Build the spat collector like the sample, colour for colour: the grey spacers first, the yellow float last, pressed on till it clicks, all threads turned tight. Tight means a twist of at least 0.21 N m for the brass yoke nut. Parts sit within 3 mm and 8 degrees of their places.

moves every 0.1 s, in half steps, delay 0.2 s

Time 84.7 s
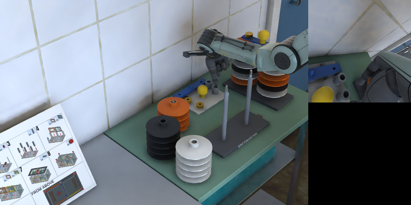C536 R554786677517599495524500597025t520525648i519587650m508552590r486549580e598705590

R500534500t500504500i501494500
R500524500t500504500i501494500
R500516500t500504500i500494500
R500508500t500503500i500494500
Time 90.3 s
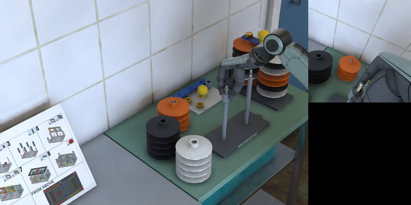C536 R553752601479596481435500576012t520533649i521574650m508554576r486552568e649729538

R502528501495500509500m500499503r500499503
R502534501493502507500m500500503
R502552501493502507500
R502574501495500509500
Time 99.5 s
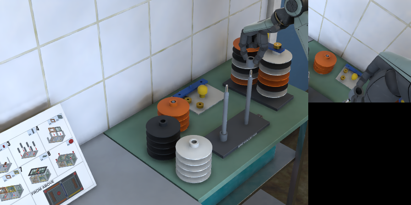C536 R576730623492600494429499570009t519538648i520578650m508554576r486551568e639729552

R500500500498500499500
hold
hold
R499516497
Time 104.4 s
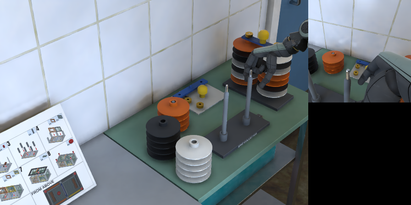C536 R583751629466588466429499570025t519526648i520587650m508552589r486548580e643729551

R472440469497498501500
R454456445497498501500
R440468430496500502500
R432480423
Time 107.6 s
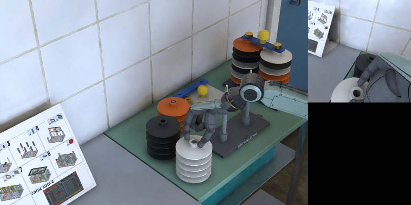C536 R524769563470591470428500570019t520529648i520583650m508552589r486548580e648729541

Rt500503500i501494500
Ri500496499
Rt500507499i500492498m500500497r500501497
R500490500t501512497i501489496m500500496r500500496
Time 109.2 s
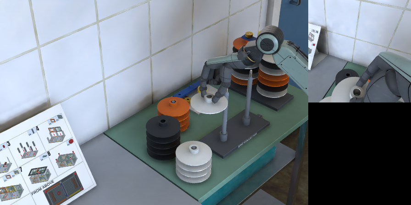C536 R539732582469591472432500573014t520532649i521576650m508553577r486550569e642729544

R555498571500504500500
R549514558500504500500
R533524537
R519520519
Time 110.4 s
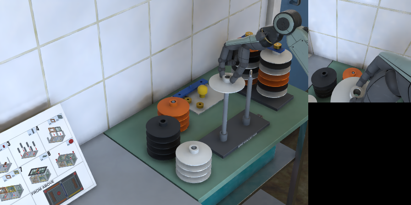C536 R553734601468591472434500575014t520532649i521576650m508554576r486551567e644729542

R500552500500502500500
R500564500
R500582500
R500594500
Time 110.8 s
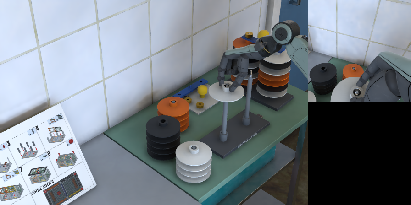C536 R553745601468591472435500576014t520532649i521577650m508554576r486551567e648729538

R502600501
R500602500
R500598500
R500590500
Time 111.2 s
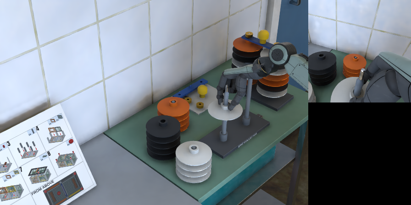C536 R553766601468591472435500576014t520532649i521576650m508554576r486551567e652729534

R503568499
R503546499t500510498i502491498r500501500
R500524500t500503499i501497499
R500508500t500499500i499500500r500499500
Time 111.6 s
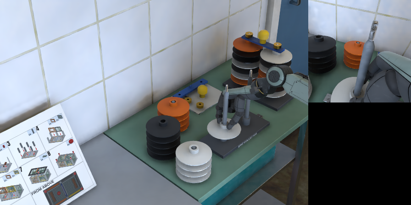C536 R554784601468591472435500576014t520531649i521576650m508554576r486551567e652729533

R500502500i499500500r500499500
Rt500499500i499501500
hold
Rt500497500i500503500
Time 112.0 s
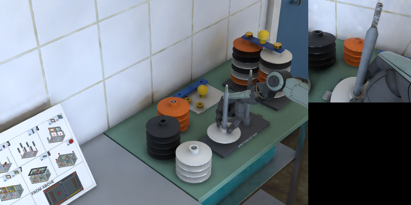C536 R553786601468591473435500576017t520530649i520578651m508554576r486550567e652729533

Rt500494500i499509499m500499503r500499504
Rt500494500i499511499m500499505r500499506
Rt500497500i499507499m500500507r500498508
R500496500t499500500i500501500m500500507r500499507
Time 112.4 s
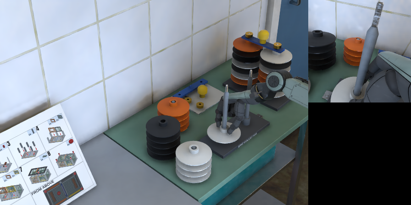C536 R553786601468591473435500576023t520526649i520583650m508553577r486550569e652729533

R500474500t500502500m500500507r500499506
R500448500500498500500m500500506r500500504
R502424504501498498500t500501500m500499504
R506410506502498497500m500500502
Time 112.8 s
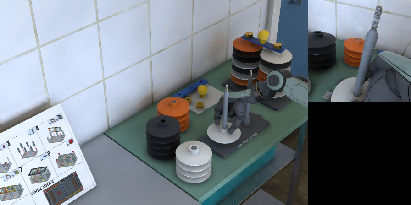C536 R553782601468591473435500576026t519525649i520587650m508553586r486548578e653729533

R510404511m500500502
R514402516501496498500
R519404523501496498500
R522412530
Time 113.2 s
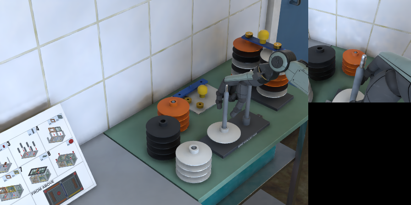C536 R555762603469591474434500575025t520526649i520587650m508552589r486548579e651729535

R517432534499498497500
R509456539
R494482541501498498500
R476506539
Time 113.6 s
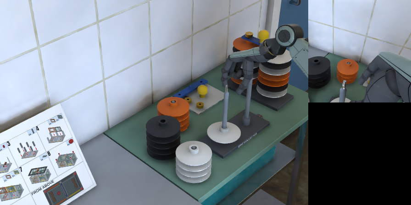C536 R559745609471592474433500574025t520526649i520587650m508552590r486548579e644729542

R452528536
R433542532
R420548526500502500500
R415548520
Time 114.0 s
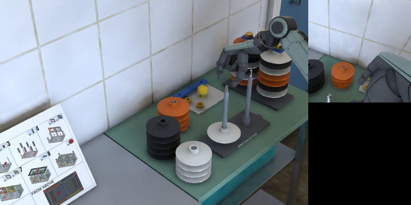C536 R552748618472592473432500573025t520526649i520587650m508552590r486548579e638729551

R411544515501502503500
R410540512500504504500
R407536513500504504500
R409530514
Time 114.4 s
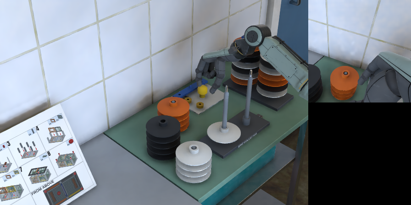C536 R533759622471592473433501574025t520526649i520587650m508552590r486548579e629727558

R417524517500504504500
R428520517
R456518515
R479518511
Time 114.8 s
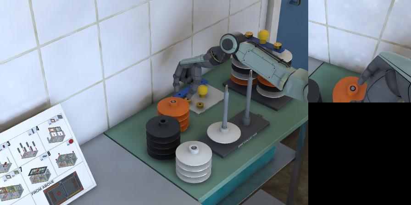C536 R513765626469591472434501575025t520526649i520587650m508552590r486548579e617723566

R494512506
R499504502
hold
hold
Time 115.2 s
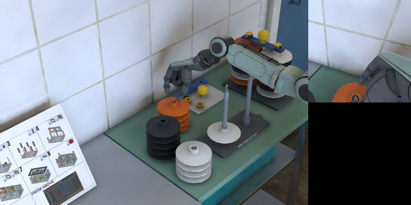C536 R509768628468591472434500575025t520526649i520587650m508552590r486548579e615722568

R500516500
R499532502t500502500i500499500
R499536502t500505500i500496500
R500528500
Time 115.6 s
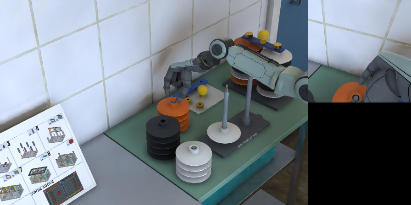C536 R509772628468591472434500575025t520526649i520587650m508552590r486548579e615722567

R500518500t500504500i500495500
R500508500t500504500i501495500
Rt500499500
Ri501495500
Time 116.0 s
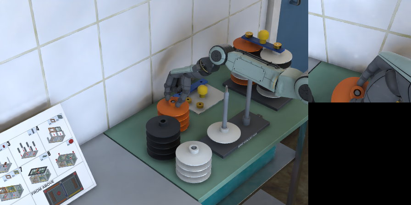C536 R509776628468591473434500576018t520530649i520582650m508552590r486548579e615722568

Ri500496500
Ri500495500
R500496500t500504499i500498499
R500476500t500510498i500495498m500500497r500500498
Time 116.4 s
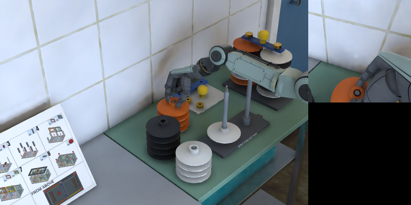C536 R509776628468591473434500576017t520528649i521577650m508552590r486548579e615722568

R503454499t501514497i501491497m500499496r500500496
R504448500t501514497i501489497
R510450499t502512498i502488497m500500496r500500496
R527440498t501511498m500500496r500500497
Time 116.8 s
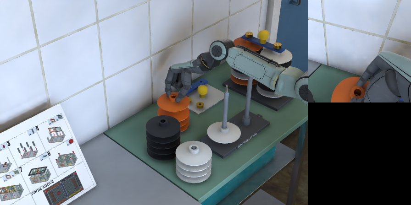C536 R509768628468591473435500576014t519532648i521577650m508552586r486548576e615722567

R544430497m500500496r500500497
R556424497497500501500m500500496r500501497
R564424495
R571428495t502512497m500500496r500501497
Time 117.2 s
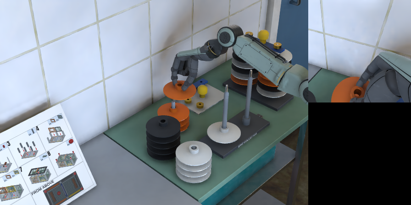C536 R518753627468591473435499576014t519532648i521577650m508552582r486549572e620724565

R576432495
R579436495m500501497r500501497
R583442495
R588450495
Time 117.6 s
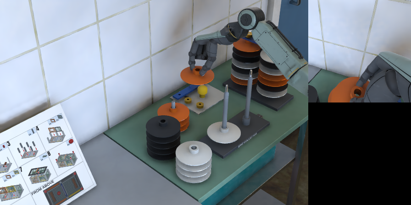C536 R535738626467590473435499576014t519532648i521577650m508552578r486550569e627726563

R592458496m500501499r500502499
R596468493
R599480493
R597496495
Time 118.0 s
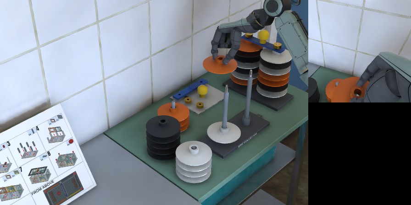C536 R555728625467590473435499576015t519532648i521577650m508554576r486552567e634727560

R592510496
R569522495
R543528496
R520520498
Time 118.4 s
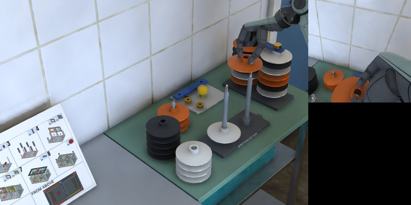C536 R574729624467590473435499576015t519532648i521577650m508554576r486552567e640729553

hold
hold
hold
R500516500
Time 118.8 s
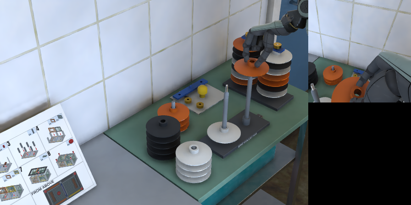C536 R577732623468590472435500576015t519532648i521577650m508554576r486552567e641729551

R501532498
R501538498
R500542500
R500552500
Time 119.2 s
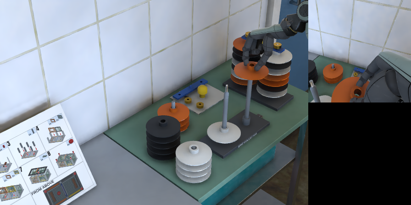C536 R577737623468590472435500576015t519532648i521577650m508554576r486552567e642729548

R500564500
R500582500
R500596500
R501600498
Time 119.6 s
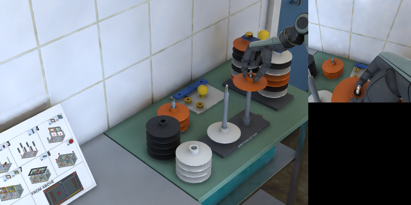C536 R577752623468590471434501576015t519532648i521577650m508554576r486552567e644729542

R500600500
R500598500
R501590498
R500568500
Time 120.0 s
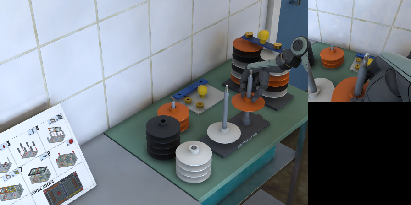C536 R577775623468590471434501575015t519532648i521577650m508554576r486552567e646729538

R500546500t502508499i501491498
R500524500t500503499i500497499
R500508500t500499500i500501500
hold
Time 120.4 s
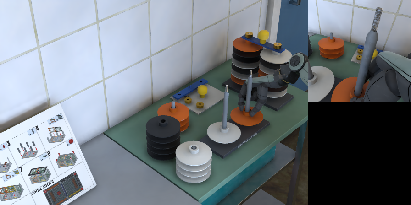C536 R577786623468590472435500576015t520531648i521578650m508554576r486552567e646729538

Ri500501500
R500500500t500499500i500501500
Rt500497500i500503500
Rt500494500i499507500m500499504r500498503
Rt500495500m500500507r500497507
Rt500498500m500500507r500497508
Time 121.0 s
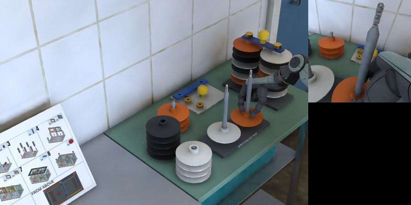C536 R577786623468590472435500576020t519529648i521581650m508554576r486552567e646729538

R500496500m499500507r500498508
R502474501m499499506r500499506
R503446502
R506420509
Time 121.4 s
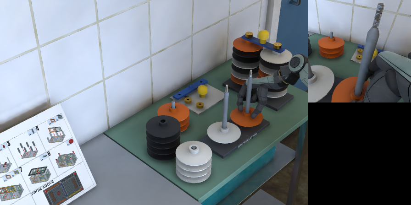C536 R577785623468590472435500576025t519525648i520587650m508553585r486548577e646729538

R514406516m500500502
R521402527499500502500
R522408537
R517418546497498501500
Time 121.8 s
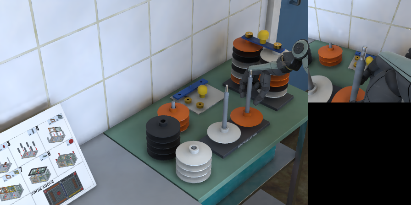C536 R579767626467591473435500576025t519526648i520587650m508552588r486548579e645729541

R507432549
R484452542
R460472530
R432488514499500502500
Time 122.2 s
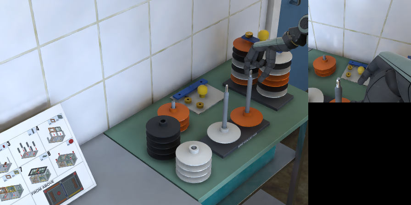C536 R582750636467590472435500576025t519526648i520587650m508552589r486548579e641729554

R411500499499500502500
R401506486
R400510476
R401514467
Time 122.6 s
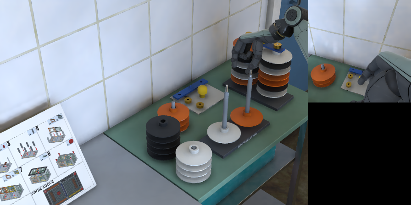C536 R565748638467590470434501575025t519526648i520587650m508552589r486548579e637728560

R402514461
R404514454
R406514451
R409514449
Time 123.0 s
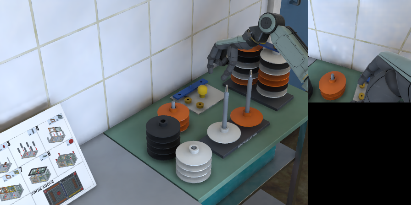C536 R543751630467590470434501575025t519526648i520587650m508552589r486548579e631727560

R412514445
R413514439502500501500
R416514434
R421516430503502499500
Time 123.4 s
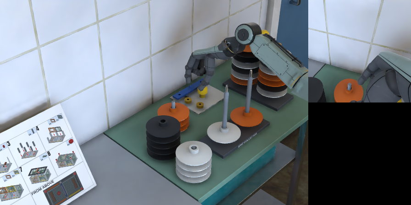C536 R523754619467590471434501575025t519526648i520587650m508552589r486548579e625726559

R426516426
R435516422
R446518424
R467520440500500500500
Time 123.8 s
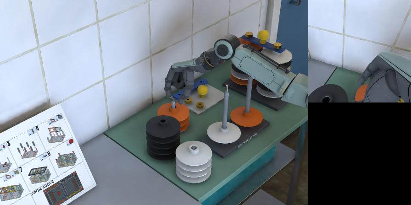C536 R506757603468590472435500576025t519526648i520587650m508552589r486548579e619725556

R485518460
R495512481
hold
hold
